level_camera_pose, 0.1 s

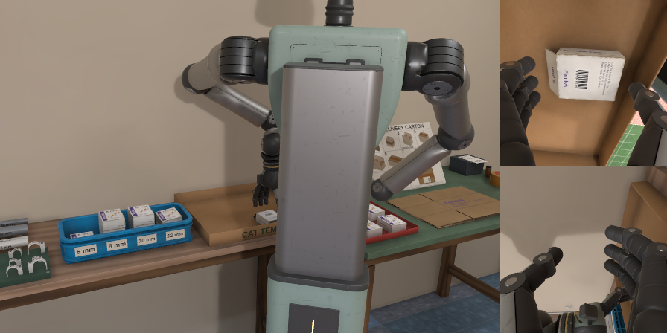R 223 511 1628, -68 0 74, 0 100 0, 49, tips 0 -34 145, 23 33 146, 0 33 147, -23 33 147. L 83 627 1508, 0 100 2, 49 1 -87, 108, tips 0 65 145, 23 -62 147, 0 -62 147, -23 -62 147. Base. Camera 1488, 1 30 95, 100 -2 0
R556628657432500574500600500049t500500500i500500500m500500500r500500500 L521657627500600502549501413108t500500500i500500500m500500500r500500500 B500500500

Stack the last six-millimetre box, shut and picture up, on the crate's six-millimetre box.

R556628657432500574500600500050r500499500 L521661627500600502550502414108t500499500
